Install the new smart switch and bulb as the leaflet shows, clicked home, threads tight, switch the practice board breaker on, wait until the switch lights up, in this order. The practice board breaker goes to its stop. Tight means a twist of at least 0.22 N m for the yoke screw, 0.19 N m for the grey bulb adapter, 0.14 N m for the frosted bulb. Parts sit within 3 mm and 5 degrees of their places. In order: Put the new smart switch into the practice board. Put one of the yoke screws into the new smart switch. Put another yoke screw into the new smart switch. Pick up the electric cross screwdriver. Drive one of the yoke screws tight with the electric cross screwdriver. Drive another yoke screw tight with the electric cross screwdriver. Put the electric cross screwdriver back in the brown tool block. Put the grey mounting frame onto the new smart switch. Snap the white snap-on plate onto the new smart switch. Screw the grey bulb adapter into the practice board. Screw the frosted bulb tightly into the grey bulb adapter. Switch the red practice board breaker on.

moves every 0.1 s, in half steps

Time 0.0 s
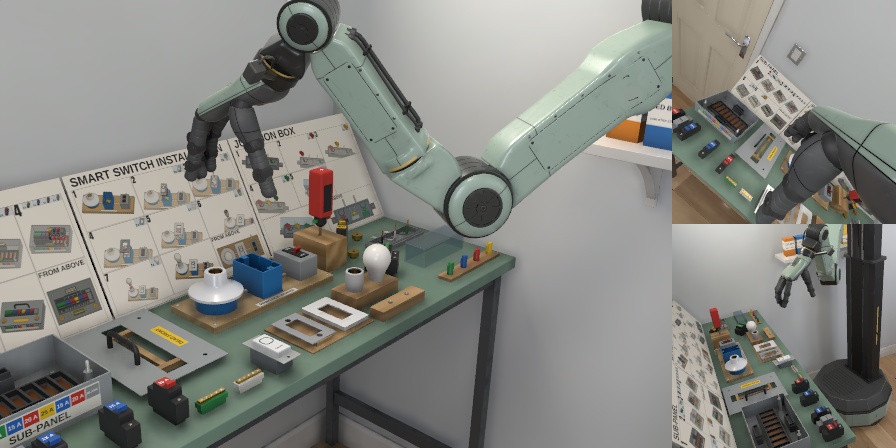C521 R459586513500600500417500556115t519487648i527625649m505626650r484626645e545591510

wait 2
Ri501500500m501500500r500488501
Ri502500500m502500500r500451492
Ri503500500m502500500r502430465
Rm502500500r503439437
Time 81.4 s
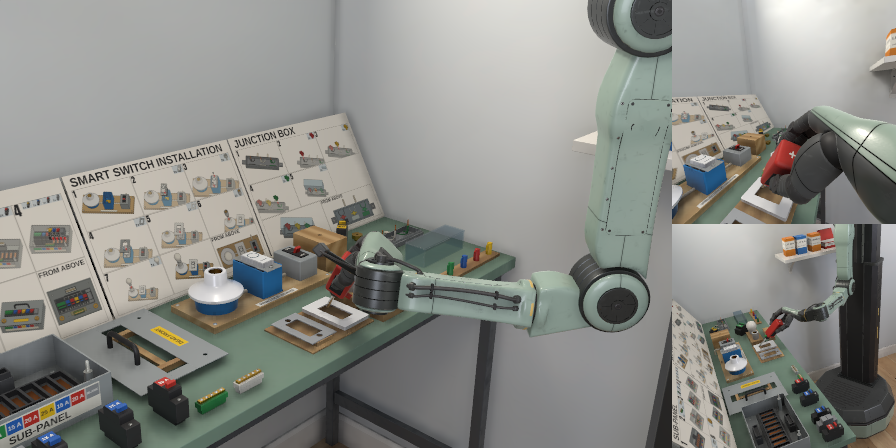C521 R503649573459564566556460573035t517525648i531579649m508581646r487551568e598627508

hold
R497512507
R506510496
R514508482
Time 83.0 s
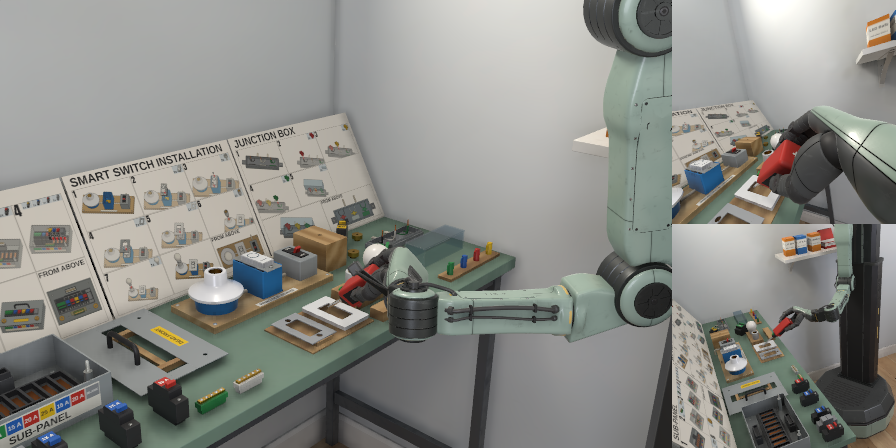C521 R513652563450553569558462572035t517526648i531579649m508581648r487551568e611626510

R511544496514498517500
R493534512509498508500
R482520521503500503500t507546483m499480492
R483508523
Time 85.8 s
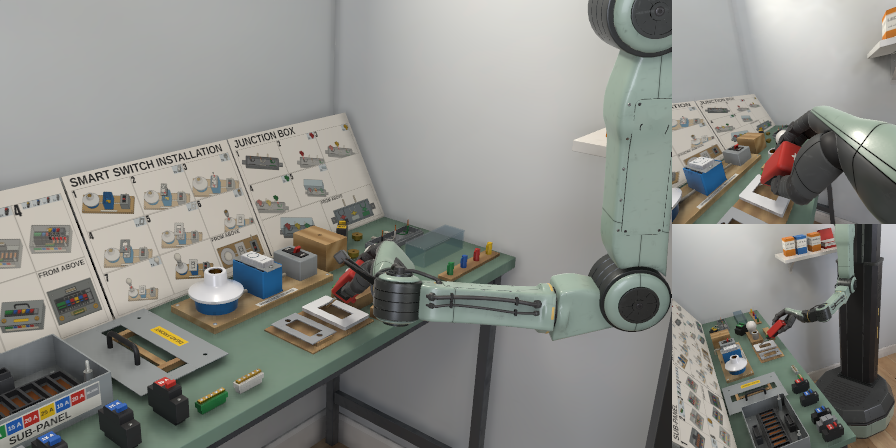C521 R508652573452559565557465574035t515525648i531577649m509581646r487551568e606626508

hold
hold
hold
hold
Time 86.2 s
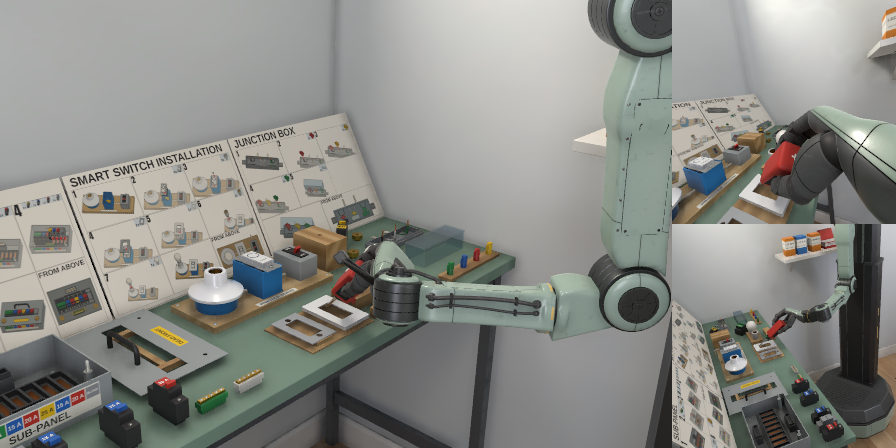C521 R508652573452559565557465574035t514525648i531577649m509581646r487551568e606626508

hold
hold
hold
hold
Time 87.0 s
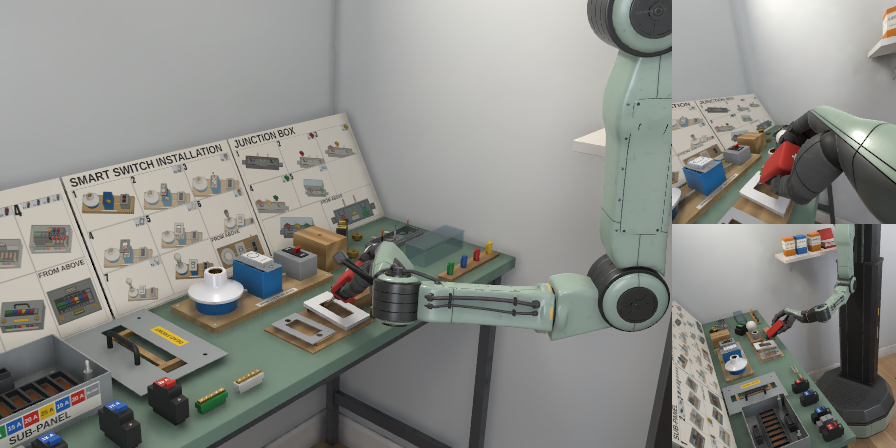C521 R507653573452559565557465574035t515525648i531578649m509581647r487551568e605626508

hold
hold
hold
R506502501497496501500
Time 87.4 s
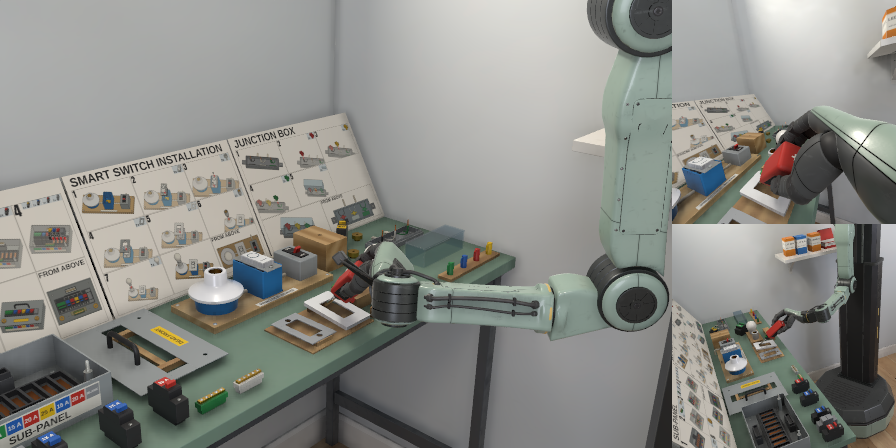C521 R508653573452559565557464574035t515525648i531578649m509581647r487551568e605626508

R518498495498496504500
R519494486
R519492482
R517484481498498499500
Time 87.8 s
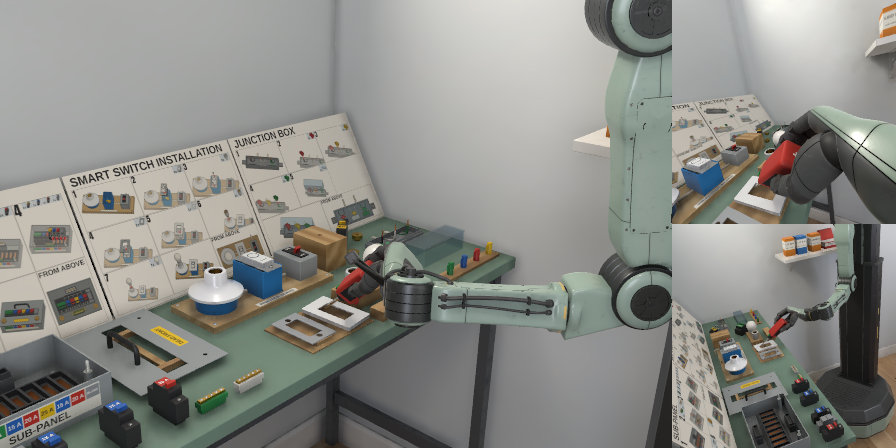C521 R512652570451559564557466575035t516526648i531579649m508582648r487551568e610626508

R512476483497500497500
R507466490495500496500
R503462493493500497500t507546483m499480492
R502476496
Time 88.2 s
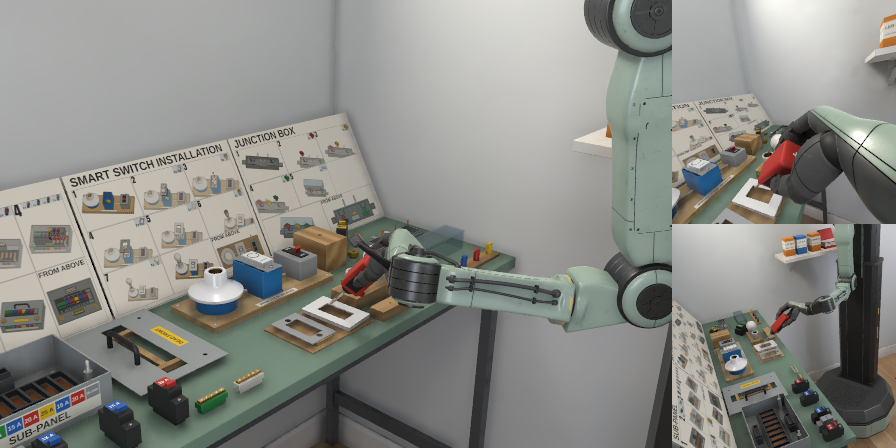C521 R513645568452563562556467576035t515526648i531579649m509582648r487551568e612625508

hold
R500498500
hold
R497492501499500497500
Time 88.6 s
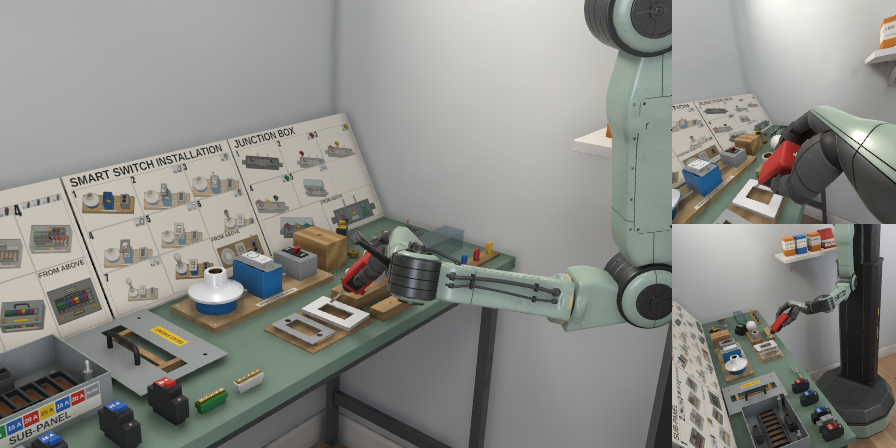C521 R513645568453563561555467576035t515526648i531578649m509582648r487551568e612625508

R485460509492500492500
R472426519485500485500
R466406524480502480500
R463400525479502478500
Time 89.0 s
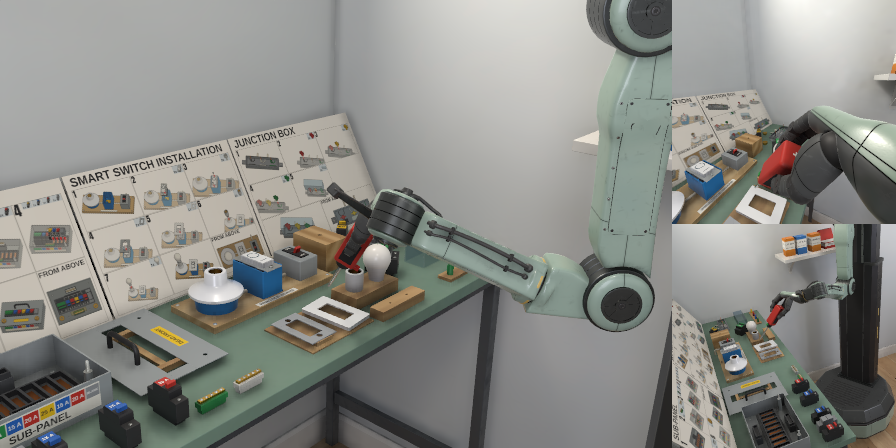C521 R507629572461575553552471580035t515526648i531578649m509582648r487551568e600627508

R462404527481500479500
R465412531483498479500
R468426549484490478500
R471448581487476475500
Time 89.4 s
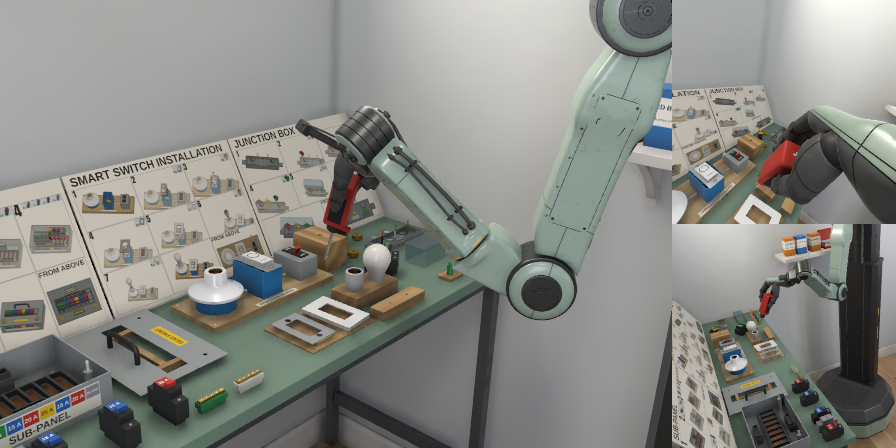C521 R500612581473588539542474587035t515526648i531578649m509582648r487551568e575625513

R476470605490466474500
R479482613491462476500
R481488614491458481500
R484492613492456483500
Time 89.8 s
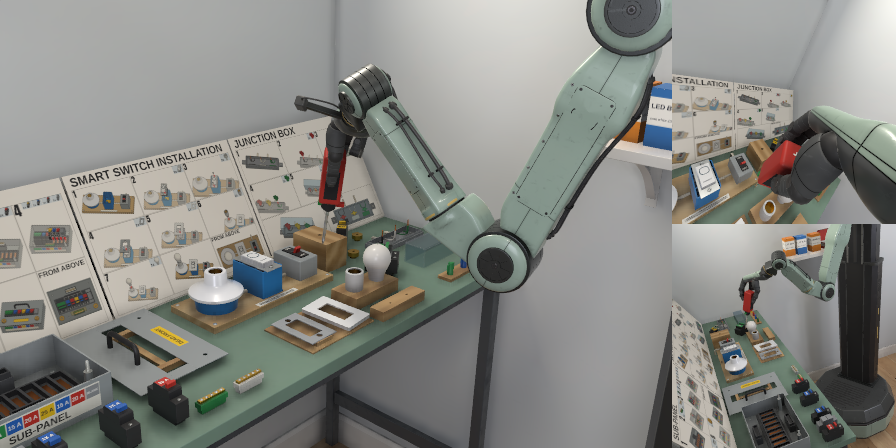C521 R496609605480595524510478597035t515526648i531578649m509582648r487551568e564620526

R485492615492456483500
R482492621489454484500
R483494625488452486500
R485498620489454491500
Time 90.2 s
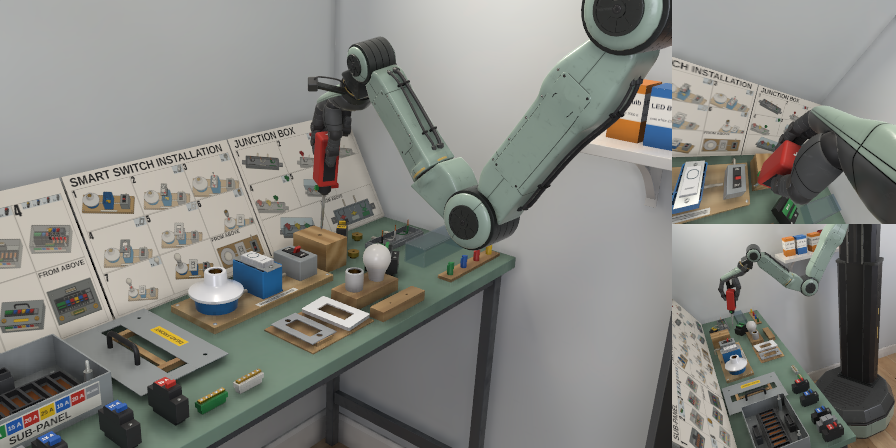C521 R492608631486599508473488596035t515526648i531578649m509582648r487551568e558612547

R487502610488458493500t508545484m498479491
R488504597489464495500
R492506584491468496500
R492510575490470498500
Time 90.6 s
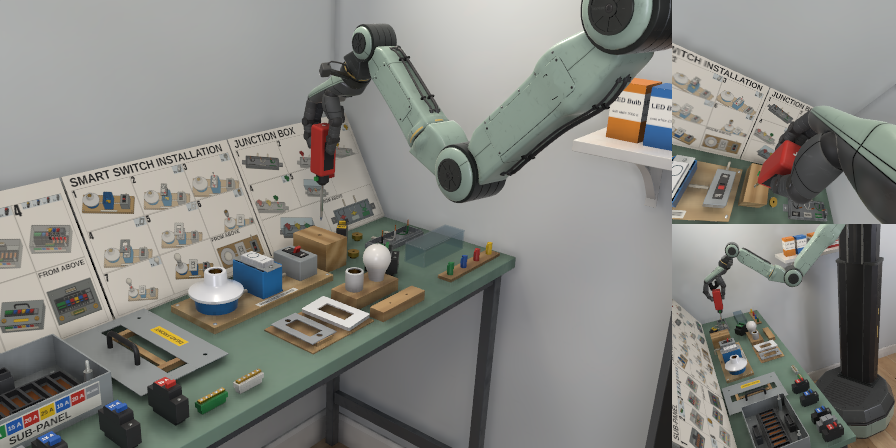C521 R490609652491600495447499585035t515526648i531579649m508582648r487551568e556599567

R490516568492474499500
R494536550494482499500
R496548529497490501500
R497534507
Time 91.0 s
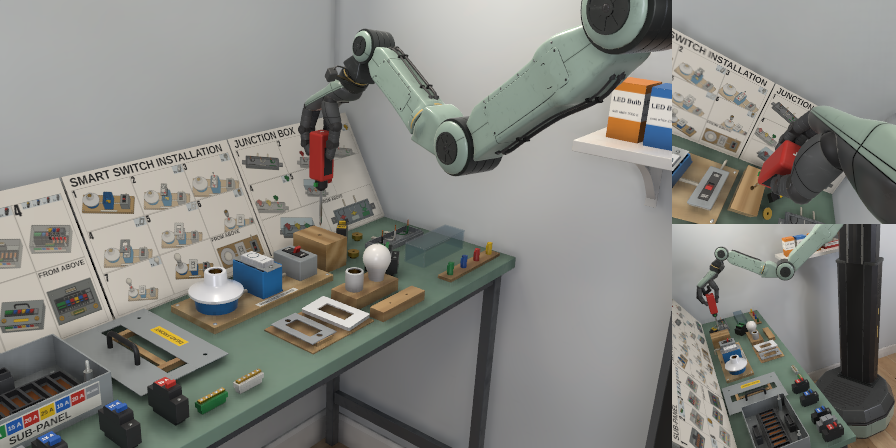C521 R490616662493599490437504578035t515526648i531579649m508582648r487551568e556590577

R499512497
hold
hold
hold
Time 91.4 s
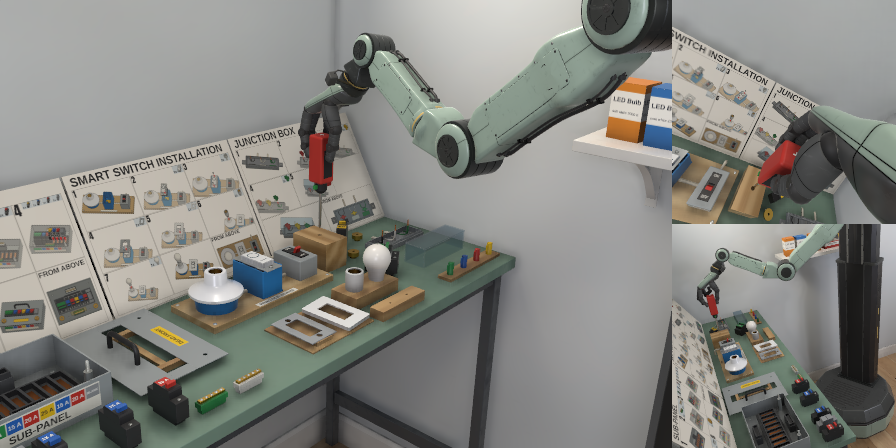C521 R490617661493599491437503578035t515526648i531579649m508582648r487551568e556591576

hold
R498498499
R498498499
hold
hold
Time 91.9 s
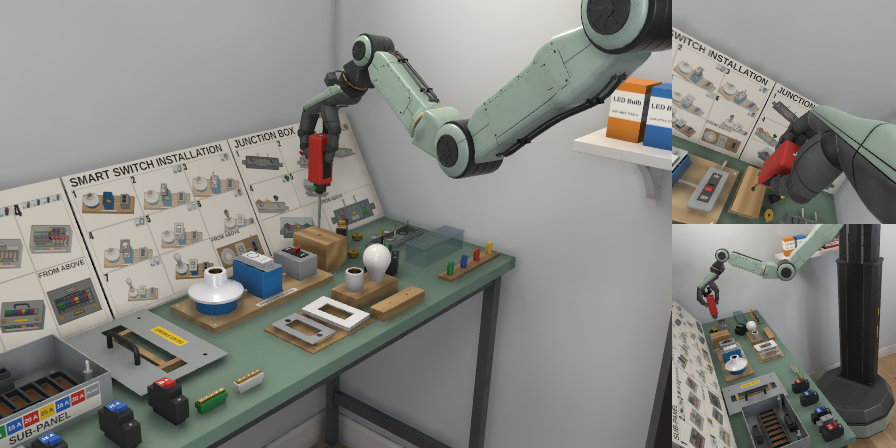C521 R489617661492599491438503578035t515526648i531579649m508582648r487551568e556591576

R501504498500496500500
R501510498501494498500
R500520500501496498500
R498528499
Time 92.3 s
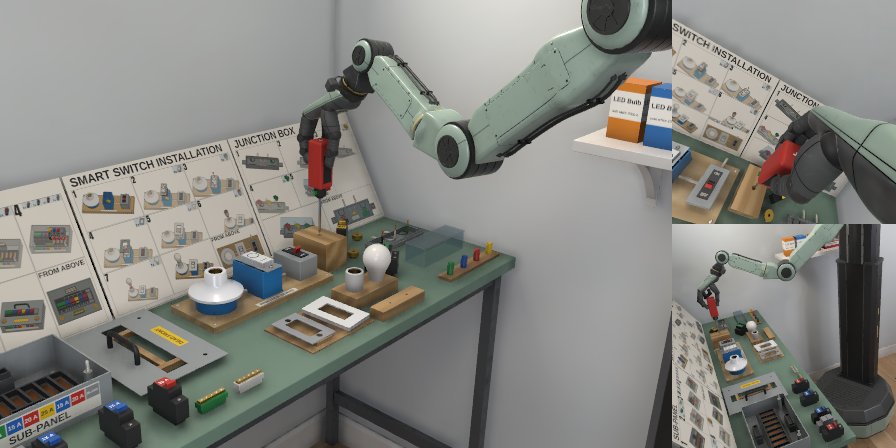C521 R489620661494599491435503576035t515526648i531579649m508582648r487551568e556591576

R501540498t506545484m499478490
R501550498
R501554498
R501552498
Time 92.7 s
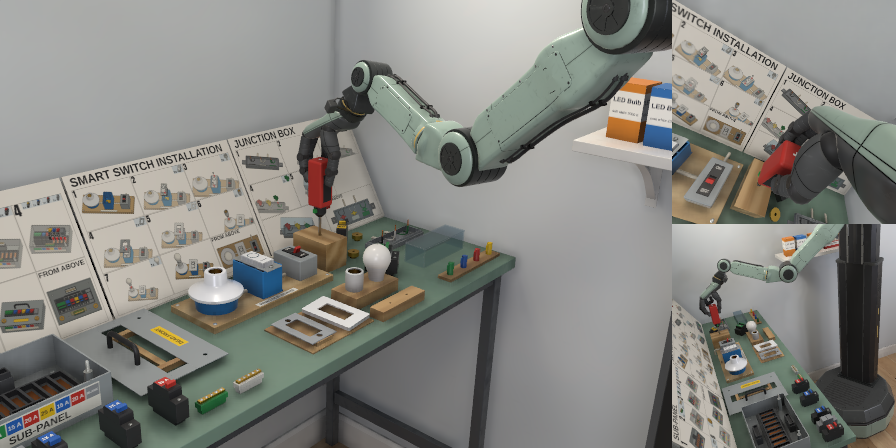C521 R489632661494599490435503576035t515526648i531578649m509582648r487551568e557594574

R500538500
R503524499
R503508499
hold
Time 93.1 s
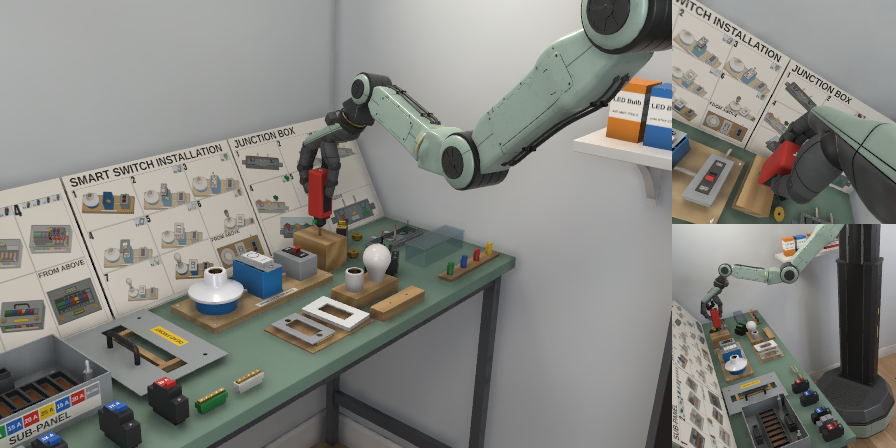C521 R489637661494599491435503576035t515526648i531578649m509582648r487551568e558595573

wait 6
Rt503524495i498490497m499488496
R500496500t499500500i500499500m500499500
Rt500499500i500501500m500501500
R500490500
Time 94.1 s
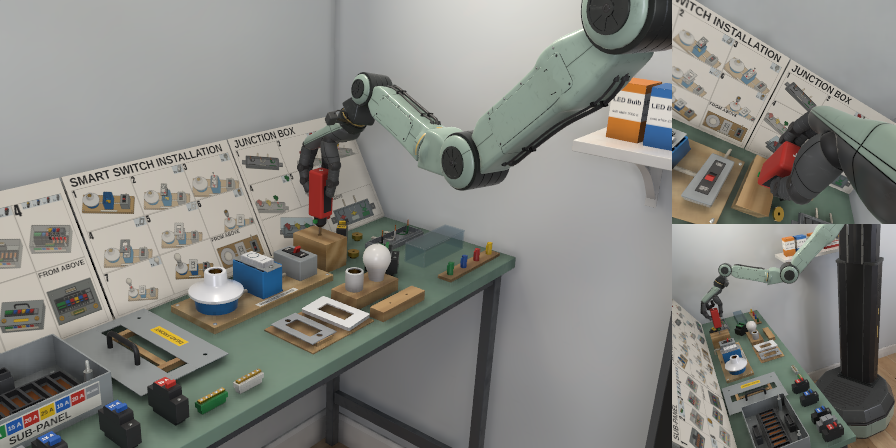C521 R489637661494599491435503576038t514523649i531579650m509582648r487551568e558595573

R501462498t501501500i500501500m500501500
R501432498t501500500i500501500m500501500
R500416496t501497499i500505500m500505500r500500501
R500418485t503495499i500510500m500510500r500498506
